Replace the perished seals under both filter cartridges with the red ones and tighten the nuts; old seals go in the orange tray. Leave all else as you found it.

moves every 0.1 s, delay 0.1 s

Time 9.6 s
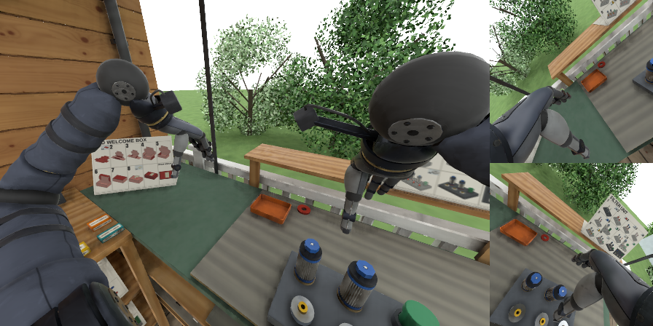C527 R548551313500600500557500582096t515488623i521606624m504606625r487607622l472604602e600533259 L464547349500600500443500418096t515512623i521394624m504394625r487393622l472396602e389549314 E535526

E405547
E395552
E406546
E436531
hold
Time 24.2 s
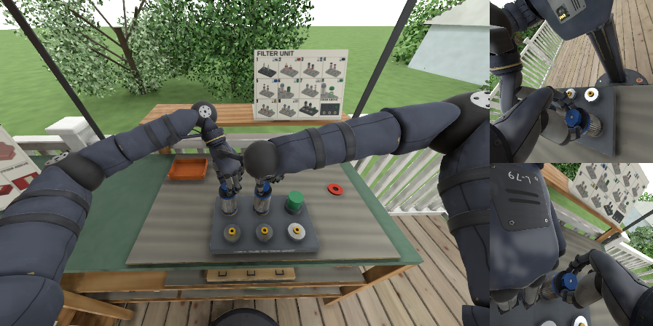C542 R514597335500600500538500592030t515523625i523569625m506568626r490540566l479539560e582529307 L485597335500600500436500577030t515476625i524431626m506431625r490460566l479461560e408562314 E503542

R500500500500488500500t502518495i499496498m500496497r500501498l500500498e510497495 L500500500500487500500t502478493i498509497m499508496r500499498l500500498
R500500500500467500500t504535486i498486495m499487493r500500497 L500501500500467500500t504461483i497517494m499516492r500500497l500500497e473497486
R501499500500451500500t505544478i498479492m499480490l501500497 L500500500500451500500t506456478i497522492m499521490
R501499500501447500500r500500497e547509477 L500500500500447500500r500500497l501500497
R501499501501449501500t504544478i497475491m500477490r500500497l501501498e538505477 L501499500500449500500t506456478i497525491m499523490r500500497
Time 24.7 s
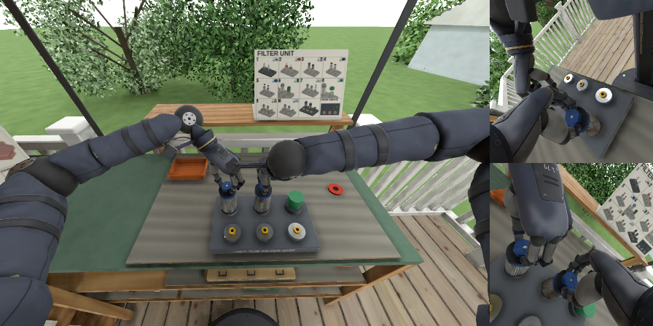C542 R514597335501600499485501599026t516527624i524569625m505568624r490540563l479539557e594530303 L485597335499600500405499532027t515473624i523432625m506431625r490460563l479461557e398561308 E503542

R500498502500455501500r500500497l501501498 L501499500500455500500t505460481i497523492m499521491l501499498
R500498502500460501500t503543479r500500497l500500498e518503487 L501499501501461499500t504463484i498520493m500519492r500500497l500500498
R500499501500463501500t504543478i497476492l500500498 L501500501500463499500t506457479i497523492m500521491l500500498
R500499501501464501500r500501497l500500498 L500500501500464500500t505460482i497520493m500519492r500499497l500500498
R499499501501464501500e506524502 L500500501500464500500t506456479i497522492m499521491l500499498e502500503
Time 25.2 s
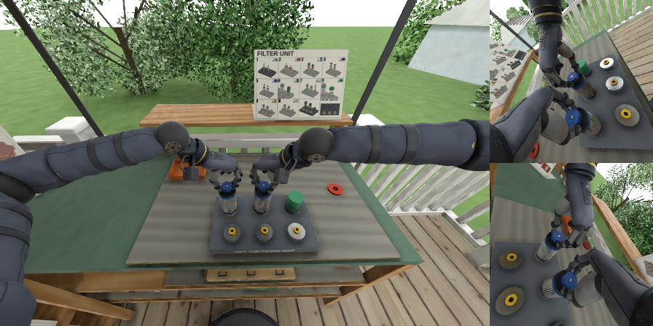C542 R514597335501600500419501559026t516527624i525568625m507568625r491540559l479540554e607533294 L485597335500600500410500456027t515474624i524433625m506432625r490460559l479460554e387556300 E503542

R499499501500464500500l500501498e503539507 L501500501500464500500t506455477i497524491m499522490l500499498
R500499501500461500500 L500500501500461500500r499499498
R500499500500457500500t503544477m498478490r499501499 L500500501500457500500l500499499
R500499500500453500500 L500500501500453501500r499499499
R499500500500448500500 L500500501500448501500
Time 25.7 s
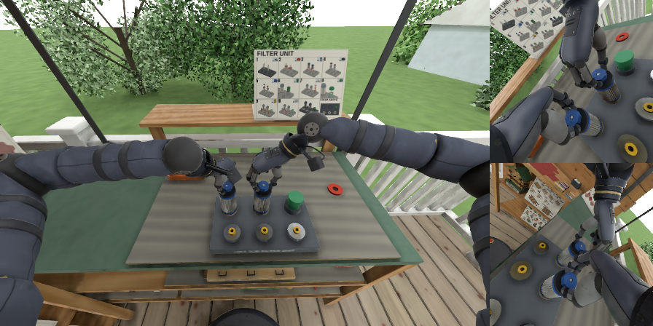C542 R514597335500600500400500490026t516527624i526567625m506568625r490541557l479541552e606548298 L485597334501600500463500407026t514474624i523433625m507432625r490458556l478459551e392555305 E503542

R499499500500444500500t503543478r500502499l500501499e478511515 L500500501500444501500e551487529
R499499500500443499500 L500500501499442501500e554463524
R498499500499451498500 L499500501500451501500e547455515
R499499500499473498500 L499499501500473502500t510455477m498523490r500499499
R499499499500491499500
